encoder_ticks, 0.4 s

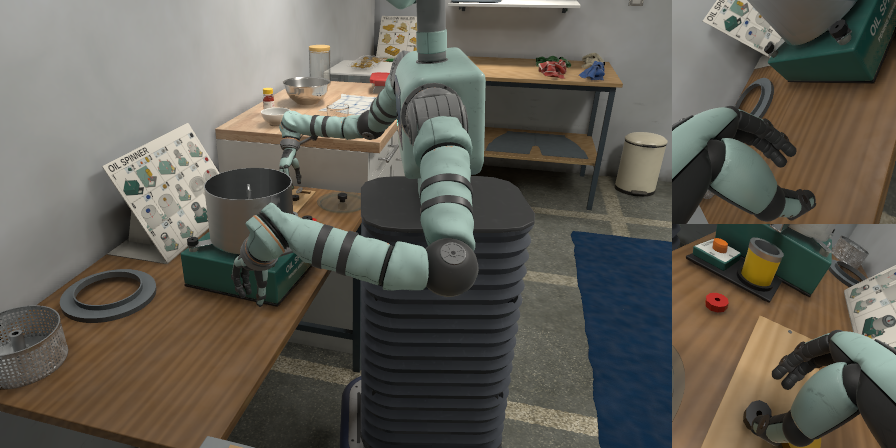R joints 19 45 9 61 118 -119 -33, 390 -455 807, -27 11 -95, 49 87 -4, 36, tips 12 15 105, 20 63 105, 6 64 105. L joints -3 59 8 113 103 -81 -9, 379 376 911, 0 0 -100, -71 71 0, 33, tips 12 -17 105, 20 -62 105, 5 -62 105. Torso joints 287. Base. Camera 179 1286 1501, 4 -90 -43, -100 -4 -1
2268,2557,2150,2738,3391,690,1671,36,12,15,105,20,63,105,6,64,105,2010,2716,2139,3330,3219,1127,1942,33,12,-17,105,20,-62,105,5,-62,105,287,0,0,2048

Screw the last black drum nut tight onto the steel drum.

2272,2552,2150,2728,3381,695,1661,36,12,15,105,20,63,105,6,64,105,2010,2716,2139,3330,3219,1127,1942,33,12,-16,105,20,-62,105,5,-62,105,287,0,0,2048
